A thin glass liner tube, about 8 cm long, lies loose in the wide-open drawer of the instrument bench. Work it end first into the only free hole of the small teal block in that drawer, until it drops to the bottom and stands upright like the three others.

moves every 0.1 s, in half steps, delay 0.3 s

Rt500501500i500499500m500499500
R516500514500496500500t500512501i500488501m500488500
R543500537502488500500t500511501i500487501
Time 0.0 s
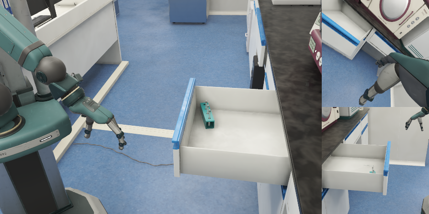C532 R453633420500600501592500462096t515488623i521606624m504606625e358530454

R565500557504482502500t500515501i500487501m500488500
R577498569504480502500t500512500i500488500m500488500
R583498577504480500500t500513500i500489500m500488500
R583500579504482500500t500505500i500491500m500489500
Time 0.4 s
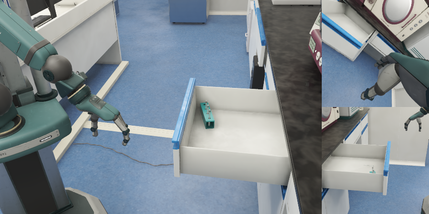C532 R459633425500600502594501467082t515498624i521594625m504596625e361530453

R583500579504484500500t500505500m500495500
R583500579504484502500t500503500i500498500m500499500
R583500581504486502500t501513499i500493499m500497499
R583502581504488500500t500503500i500497500m500498500
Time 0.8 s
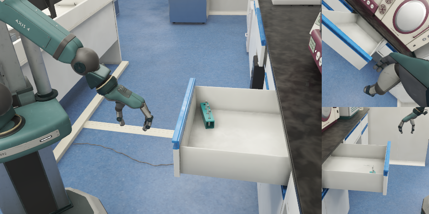C532 R475633439498600504598503480057t515510624i521582626m504583625e373530450

R583502579504488500500t500510499i500493499m500494499
R581504579504490502500t499495500i500504500m500500501
R583504579504490502500m500501500
R581506579504492500500
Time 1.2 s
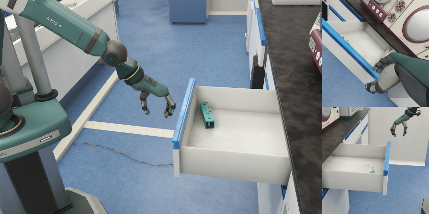C532 R492633454496600506599505490046t516518624i521577625m504580625e388533451

R581506577504492500500
R581508577504492502500
R583512577504494502500
R581514577504494500500
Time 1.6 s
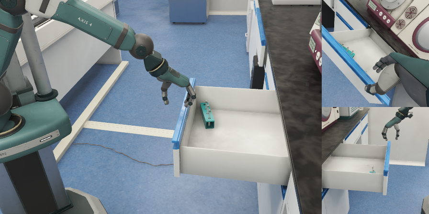C532 R509634470493599508600507497051t515514624i521580625m504580625e403540455

R581518575504494500500
R579522573
R577534569504496502500
R573544565
